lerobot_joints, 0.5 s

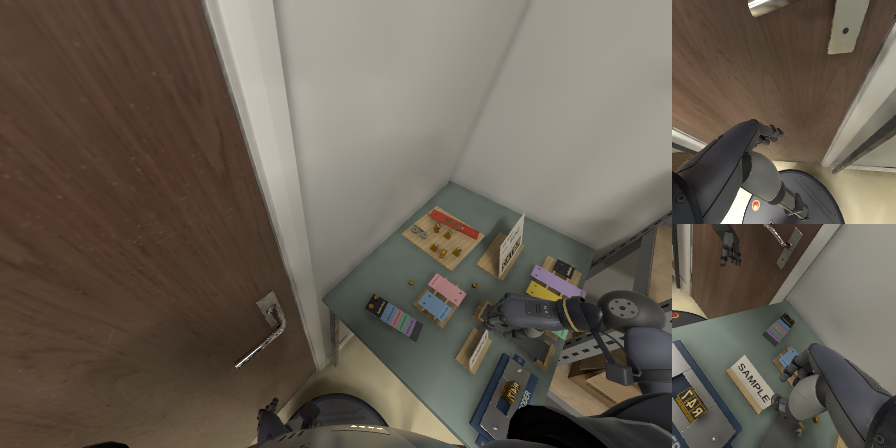R joints -35 40 36 115 85 -84 -70, 283 -407 105, 0 0 -100, 48 88 0, 10, tips 15 29 124, 15 65 125, 6 44 74, -10 40 66, -21 39 59. L joints -39 18 -53 122 125 84 -47, 166 87 -5, 29 -31 -91, -40 -90 18, 96, tips 15 12 123, 21 -106 124, 4 -106 125, -13 -107 122, -28 -104 102. Torso joints 846. Base. Camera 129 -7 695, 66 -4 -75, -7 -100 0
{"right_j1.pos": -34.9, "right_j2.pos": 39.8, "right_j3.pos": 36.1, "right_j4.pos": 114.6, "right_j5.pos": 84.9, "right_j6.pos": -83.8, "right_j7.pos": -69.7, "right_grip.pos": 11, "right_thumb_x.pos": 15.2, "right_thumb_y.pos": 29.2, "right_thumb_z.pos": 124.2, "right_index_x.pos": 15.3, "right_index_y.pos": 64.9, "right_index_z.pos": 125.4, "right_middle_x.pos": 6.3, "right_middle_y.pos": 44.1, "right_middle_z.pos": 73.6, "right_ring_x.pos": -9.8, "right_ring_y.pos": 40.3, "right_ring_z.pos": 65.9, "right_little_x.pos": -21.2, "right_little_y.pos": 39.4, "right_little_z.pos": 59.5, "left_j1.pos": -38.8, "left_j2.pos": 17.7, "left_j3.pos": -52.9, "left_j4.pos": 122.0, "left_j5.pos": 125.0, "left_j6.pos": 83.8, "left_j7.pos": -46.8, "left_grip.pos": 100, "left_thumb_x.pos": 15.1, "left_thumb_y.pos": 12.0, "left_thumb_z.pos": 123.1, "left_index_x.pos": 21.1, "left_index_y.pos": -105.6, "left_index_z.pos": 124.2, "left_middle_x.pos": 4.0, "left_middle_y.pos": -106.2, "left_middle_z.pos": 125.3, "left_ring_x.pos": -12.6, "left_ring_y.pos": -106.9, "left_ring_z.pos": 121.5, "left_little_x.pos": -28.1, "left_little_y.pos": -104.4, "left_little_z.pos": 102.2, "t1.pos": 845.7, "forward.pos": 0.0, "left.pos": 0.0, "turn_left.pos": 0.0}

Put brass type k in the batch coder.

{"right_j1.pos": -0.2, "right_j2.pos": 48.2, "right_j3.pos": 7.4, "right_j4.pos": 91.5, "right_j5.pos": 82.9, "right_j6.pos": -83.2, "right_j7.pos": -69.8, "right_grip.pos": 11, "right_thumb_x.pos": 15.6, "right_thumb_y.pos": 29.6, "right_thumb_z.pos": 124.2, "right_index_x.pos": 15.5, "right_index_y.pos": 64.7, "right_index_z.pos": 125.3, "right_middle_x.pos": 6.3, "right_middle_y.pos": 43.4, "right_middle_z.pos": 73.8, "right_ring_x.pos": -9.9, "right_ring_y.pos": 39.8, "right_ring_z.pos": 66.4, "right_little_x.pos": -21.6, "right_little_y.pos": 39.4, "right_little_z.pos": 58.9, "left_j1.pos": -38.8, "left_j2.pos": 17.7, "left_j3.pos": -52.9, "left_j4.pos": 122.0, "left_j5.pos": 125.0, "left_j6.pos": 83.7, "left_j7.pos": -46.7, "left_grip.pos": 100, "left_thumb_x.pos": 15.0, "left_thumb_y.pos": 12.0, "left_thumb_z.pos": 123.1, "left_index_x.pos": 21.1, "left_index_y.pos": -105.6, "left_index_z.pos": 124.2, "left_middle_x.pos": 3.9, "left_middle_y.pos": -106.2, "left_middle_z.pos": 125.3, "left_ring_x.pos": -12.6, "left_ring_y.pos": -106.9, "left_ring_z.pos": 121.5, "left_little_x.pos": -28.2, "left_little_y.pos": -104.4, "left_little_z.pos": 102.2, "t1.pos": 846.2, "forward.pos": 0.0, "left.pos": 0.0, "turn_left.pos": 0.0}
